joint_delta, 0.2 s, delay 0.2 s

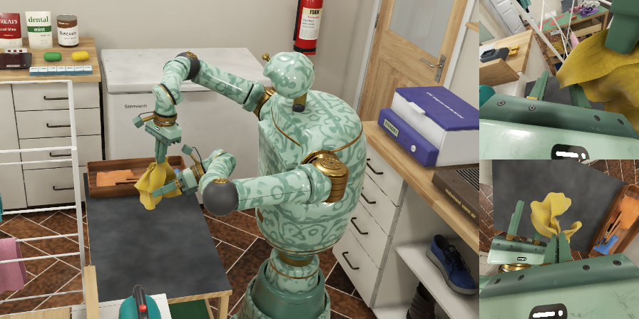R joints 121 21 -95 95 142 -110 78, 475 -59 284, 9 0 -100, 51 -86 5, 3. L joints 100 13 -105 124 69 -131 131, 496 14 212, 92 0 -39, -18 -88 -43, 40. Torso joints 318. Base. Camera 712 1371 1132, -28 -82 -50, -96 28 8

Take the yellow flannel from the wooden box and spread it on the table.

R500500500500500500500501 L502502502500500503496460 B500500500
